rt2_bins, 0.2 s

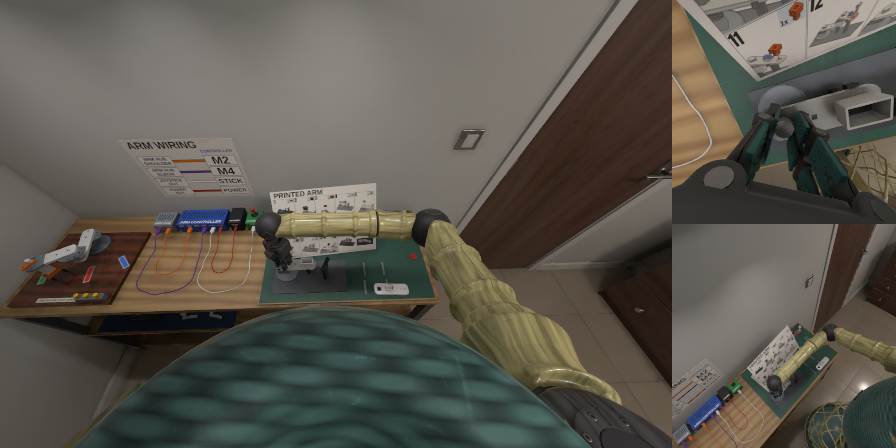R 523 235 104, -1 0 -100, -45 -89 1, 21. Head 4 52. Camera 125 4 884, 61 4 -79, 7 -100 0

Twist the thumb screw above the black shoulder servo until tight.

0 127 128 129 128 128 128 212 128 128
